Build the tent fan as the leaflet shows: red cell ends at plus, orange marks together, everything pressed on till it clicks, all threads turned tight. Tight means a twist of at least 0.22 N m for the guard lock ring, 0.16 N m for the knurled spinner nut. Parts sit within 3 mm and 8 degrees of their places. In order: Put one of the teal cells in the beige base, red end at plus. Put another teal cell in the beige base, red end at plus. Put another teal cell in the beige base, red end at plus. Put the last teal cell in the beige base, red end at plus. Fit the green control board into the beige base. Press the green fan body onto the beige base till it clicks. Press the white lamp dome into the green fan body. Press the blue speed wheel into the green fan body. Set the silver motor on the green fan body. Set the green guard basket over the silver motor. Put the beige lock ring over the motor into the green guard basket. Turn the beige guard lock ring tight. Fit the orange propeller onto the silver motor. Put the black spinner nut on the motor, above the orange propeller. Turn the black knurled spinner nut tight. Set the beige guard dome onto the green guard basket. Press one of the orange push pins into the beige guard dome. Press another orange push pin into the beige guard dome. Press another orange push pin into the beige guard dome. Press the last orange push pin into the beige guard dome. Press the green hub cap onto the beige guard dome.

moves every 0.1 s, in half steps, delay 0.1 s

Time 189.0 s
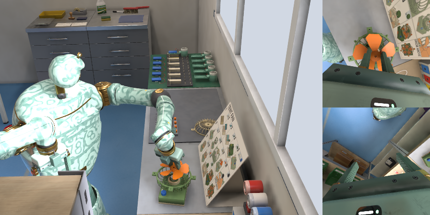C530 R399707492500600500563500578110e332667468 L506739543521593532583500445029e493688598

hold
L499500502
hold
hold
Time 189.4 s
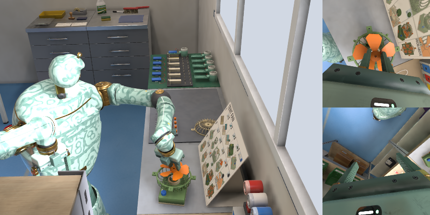C530 R399707492500600500563500578110e332667468 L506739543521593531583500444029e494688598

L497498501501502498500
L497500501503504499500
L499504502503504499500
L499508502503504499500
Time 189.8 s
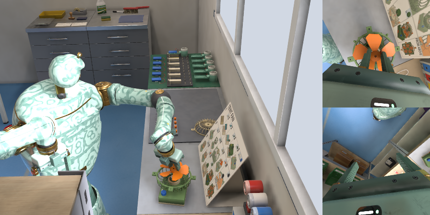C530 R399707492500600500563500578110e332667468 L506740543522592532582501443029e494688598

L499510502
L499510502
L497508501
hold
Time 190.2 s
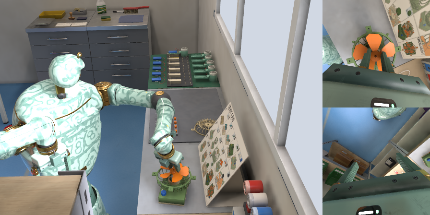C530 R399707492500600500563500578110e332667468 L506742543523592532581501441029e494690598

L500498500
hold
hold
L497506501
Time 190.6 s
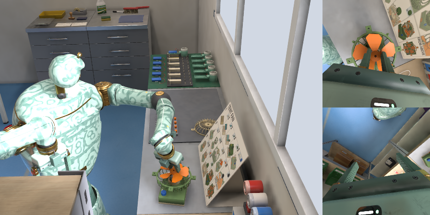C530 R399707492500600500563500578110e332667468 L506742543523592532581501441029e494690598

L497512501
L500518500
L500520500
L499520502
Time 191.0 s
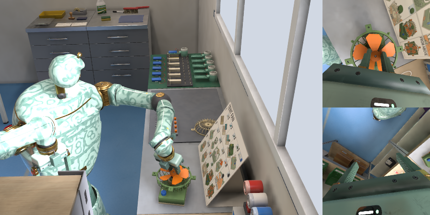C530 R399707492500600500563500578110e332667468 L506745543523592532581501441029e494692598

L499514502
L499508502
hold
hold
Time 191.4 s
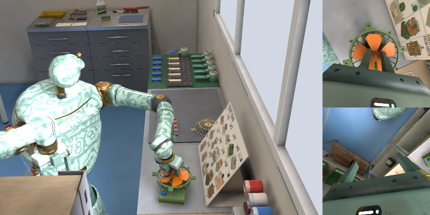C530 R399707492500600500563500578110e332667468 L506748543523592532581500441029e494694598

hold
L500502500500500500512
hold
hold
hold
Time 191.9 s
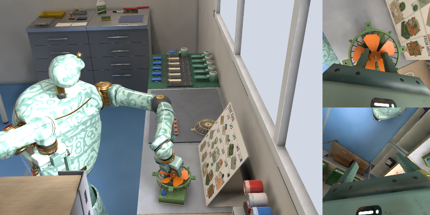C530 R399707492500600500563500578110e332667468 L506748543523592532581501441041e494694598

L497490501
L499478502
L500466519497496501500
L499460550497490503500
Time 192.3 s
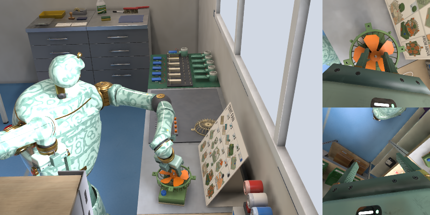C530 R399707492500600500563500578110e332667468 L506746543523592532581501441041e494693598

L498466581495484503500
L496480599494478505500
L496494608494476505500
L497504610494476505500
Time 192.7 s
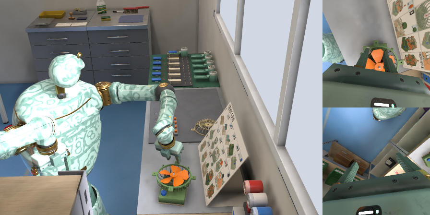C530 R399707492500600500563500578110e332667468 L506740558518594531587500450041e499686614

L497506612492474504500e510510616
L497508612492474504500
L499510611492476504500
L498510608492476504500
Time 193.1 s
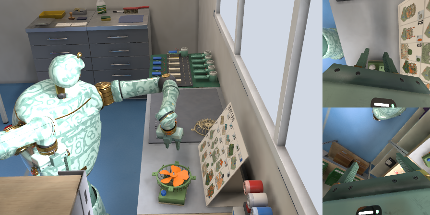C530 R399707492500600500563500578110e332667468 L505741582510596527594499467041e501687639

L497512610492474504500
L497512610493474502500
L497514610493476502500
L500514609493476502500
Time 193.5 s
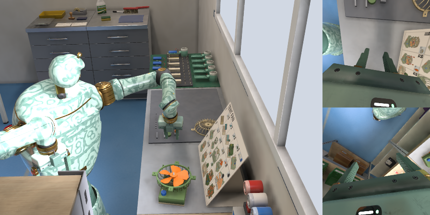C530 R399707492500600500563500578110e332667468 L505743605504597522599500485041e495691665

L500514609493476502500
L498516608494476500500
L498516606494476500500
L500516607494476500500
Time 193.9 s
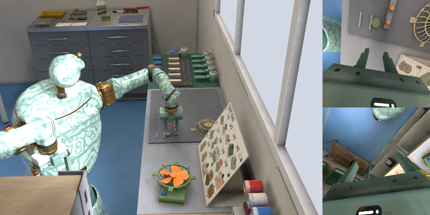C530 R399707492500600500563500578110e332667468 L505747628500599516600500503041e480696687

L500518607492476500500
L500518607492476498500e409524556
L500518607494476498500e416528543
L501518605494476498500e418528535
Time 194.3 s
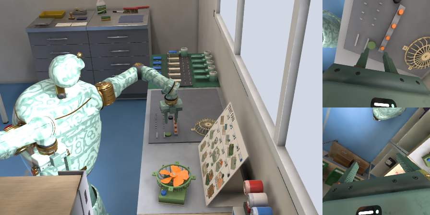C530 R399707492500600500563500578110e332667468 L505751651498599510598500521041e460700702

L499520604492476498500e423528526
L499522604493476496500e430532518
L500526601495476496500e442532511
L501532590495478496500e454534507
